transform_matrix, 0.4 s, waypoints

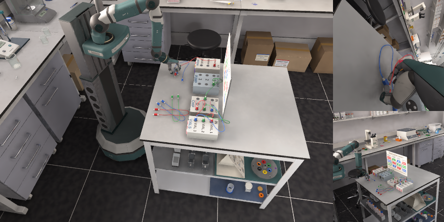R 465 222 11, 38 -22 -90, 50 87 0, 7, tips 17 31 107, 18 63 108, 6 44 74. Base. Camera 1009 -1028 1173, -30 58 -76, 91 41 -5
matrix: -0.781 0.500 0.375 0.465 0.448 0.866 -0.221 0.222 -0.436 -0.005 -0.900 0.011; gripper: 0.007; thumb: 0.017 0.031 0.107; index: 0.018 0.063 0.108; middle: 0.006 0.044 0.074
base: 0.000 0.000 0.000

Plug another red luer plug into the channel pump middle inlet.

matrix: -0.710 0.612 0.348 0.471 0.550 0.791 -0.268 0.156 -0.440 0.001 -0.898 0.003
